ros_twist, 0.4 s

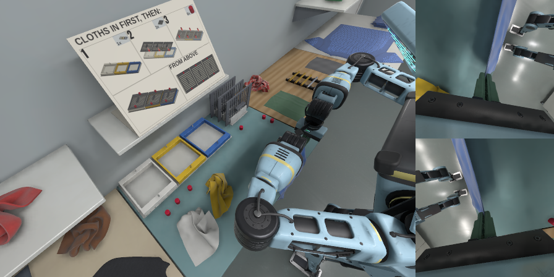R 383 -64 107, -1 -1 -100, 100 -1 -1, 2. L 379 158 107, -1 2 -100, -100 -1 1, 2. Base. Camera 282 596 821, 50 -42 -76, -71 -69 -9

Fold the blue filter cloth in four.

right_twist: {linear: {x: 0.076, y: -0.001, z: -0.056}, angular: {x: 0.00, y: 0.00, z: 0.00}}
right_gripper: {position: 0.000}
left_twist: {linear: {x: 0.076, y: 0.000, z: -0.056}, angular: {x: 0.00, y: 0.00, z: 0.00}}
left_gripper: {position: 0.000}
cmd_vel: {linear: {x: 0.000, y: 0.000}, angular: {z: 0.000}}
